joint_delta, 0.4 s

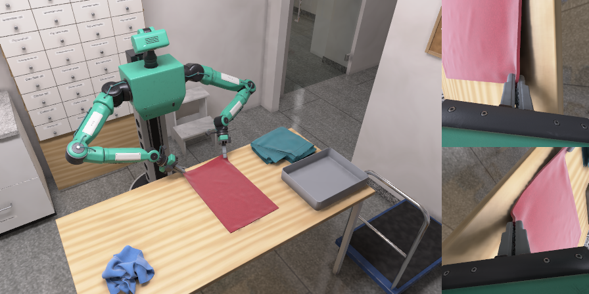R joints 69 48 -106 123 -142 29 -56, 459 -48 35, 27 67 -69, 34 60 72, 2. L joints 18 63 -54 133 -161 54 -41, 465 230 29, 61 -27 -74, -69 28 -67, 3. Torso joints 645. Base. Camera 1839 -620 1369, -67 40 -62, 52 85 -1

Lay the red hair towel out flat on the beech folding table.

R502499498496504497497498 L502500500499502500498497
